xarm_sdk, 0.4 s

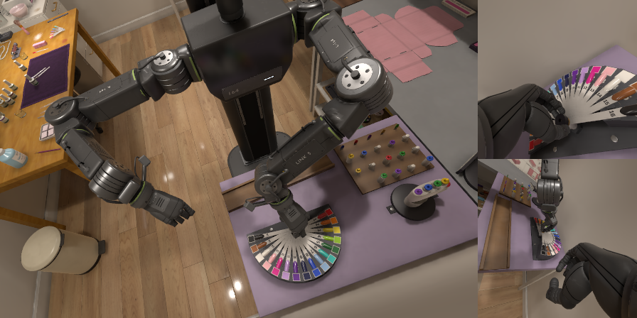R 419 -312 211, 0 0 -100, 65 76 0, 6, tips 15 26 91, 15 53 92, 5 37 62, -8 34 56, -18 33 50. L 528 -51 70, 0 0 -100, -94 -34 0, 18, tips 13 -21 105, 20 -51 105, 6 -52 105, -8 -34 56, -18 -33 50. Base. Camera 684 -107 809, -51 -2 -86, 30 93 -20
right.set_servo_cartesian([419.0, -311.7, 210.7, 179.9, -0.1, 139.3])
right.set_gripper_position(61)
right.move_thumb(14.7, 26.3, 90.9)
right.move_index(14.9, 52.7, 91.9)
right.move_middle(5.1, 36.8, 62.4)
right.move_ring(-8.3, 34.0, 55.6)
right.move_little(-17.7, 33.2, 49.6)
left.set_servo_cartesian([528.5, -50.7, 70.4, 179.9, 0.2, -70.2])
left.set_gripper_position(185)
left.move_thumb(12.9, -21.4, 104.6)
left.move_index(20.2, -50.9, 105.1)
left.move_middle(5.7, -52.2, 105.4)
left.move_ring(-8.2, -34.2, 55.5)
left.move_little(-17.9, -32.5, 49.7)
base.move(0.0, 0.0, 0.0)

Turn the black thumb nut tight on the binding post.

right.move_thumb(14.7, 26.4, 90.9)
right.move_index(14.9, 52.5, 91.8)
right.move_middle(5.0, 36.9, 61.9)
right.move_ring(-8.3, 34.0, 55.1)
right.move_little(-17.9, 33.3, 49.3)
left.set_servo_cartesian([528.4, -51.1, 69.5, 179.8, 0.3, -97.6])
left.set_gripper_position(6)
left.move_thumb(14.0, -34.2, 101.8)
left.move_index(19.2, -44.6, 103.8)
left.move_middle(5.2, -48.1, 103.6)
left.move_ring(-8.2, -34.2, 52.1)
left.move_little(-16.9, -32.9, 47.1)
base.move(0.0, -0.1, 0.0)
